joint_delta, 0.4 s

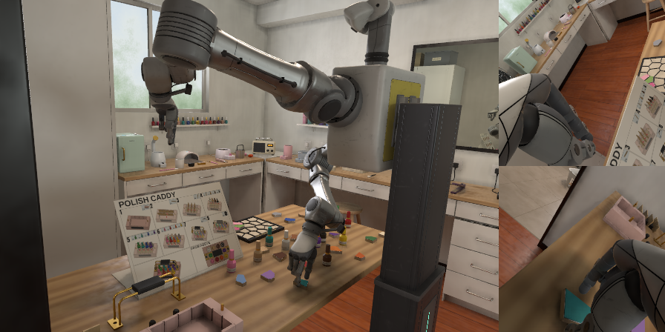R joints 51 9 -126 108 -5 -43 63, 159 142 24, 0 2 -100, -11 99 2, 26, tips 14 22 134, 16 81 135, 6 47 80, -11 43 72. L joints 37 104 -35 126 106 -44 -5, 525 398 450, 2 -2 -100, -75 66 -3, 0, tips 17 -41 134, 19 -54 135, 7 -47 74, -11 -44 65. Torso joints 904. Base. Camera -398 973 579, 69 -70 -19, -71 -71 3

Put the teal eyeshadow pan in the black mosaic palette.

R484504506488499507483499t500500500i500500500m500500500r500500501 L501500500499501499500500t501496499i500498500m500500500r500500500 B500500500
